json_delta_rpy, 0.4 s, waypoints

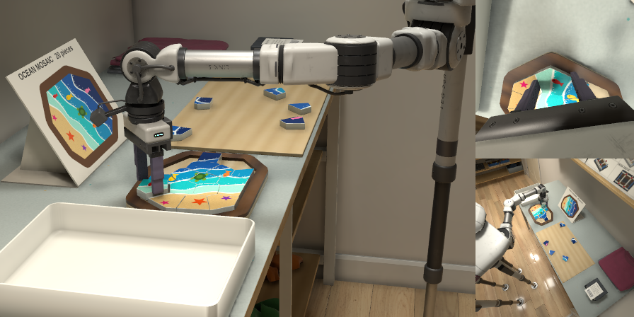R 861 168 48, 0 0 -100, 31 -95 0, 62. Base. Camera 939 1526 626, -16 -91 -37, -98 18 -2

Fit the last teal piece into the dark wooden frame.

{"arm": {"position": {"x": -4.5, "y": -0.3, "z": -3.0}, "grip": 0.51}, "base": {"forward": 0.0, "left": 0.1, "turn_left": 0.0}}
